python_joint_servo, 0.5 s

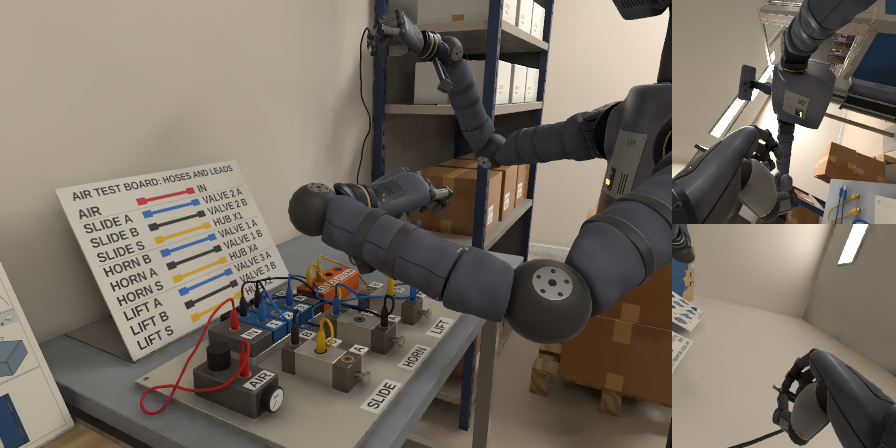R joints 66 47 -21 109 74 -42 -50, 604 -197 1359, 97 17 -15, -7 85 53, 1, tips 18 35 107, 19 55 107, 6 45 62, -10 43 56, -22 42 50. L joints 55 31 -39 71 147 -115 -108, 450 139 1054, -34 -78 -52, 76 10 -64, 13, tips 18 -28 106, 18 -67 108, 6 -44 75, -10 -40 66, -21 -39 59. Torso joints 677. Base. Camera 448 938 1251, 18 -95 -25, -98 -19 0
right.servo_j([1.155, 0.816, -0.372, 1.898, 1.291, -0.733, -0.873])
right.gripper.move(0.001)
right.move_thumb(0.018, 0.035, 0.107)
right.move_index(0.019, 0.055, 0.107)
right.move_middle(0.006, 0.045, 0.062)
right.move_ring(-0.010, 0.043, 0.056)
right.move_little(-0.022, 0.042, 0.050)
left.servo_j([0.966, 0.549, -0.686, 1.247, 2.560, -2.010, -1.881])
left.gripper.move(0.013)
left.move_thumb(0.018, -0.028, 0.106)
left.move_index(0.018, -0.067, 0.108)
left.move_middle(0.006, -0.044, 0.075)
left.move_ring(-0.010, -0.040, 0.066)
left.move_little(-0.021, -0.039, 0.059)
torso.move(0.677)
base.move(0.000, 0.000, 0.000)

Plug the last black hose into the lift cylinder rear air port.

right.servo_j([0.975, 0.844, -0.355, 2.013, 1.239, -0.632, -0.860])
right.gripper.move(0.000)
right.move_thumb(0.018, 0.053, 0.096)
right.move_index(0.024, 0.036, 0.091)
right.move_middle(0.006, 0.044, 0.063)
right.move_ring(-0.010, 0.043, 0.055)
right.move_little(-0.021, 0.041, 0.051)
left.move_thumb(0.018, -0.027, 0.106)
left.move_index(0.018, -0.067, 0.107)
left.move_little(-0.021, -0.040, 0.059)
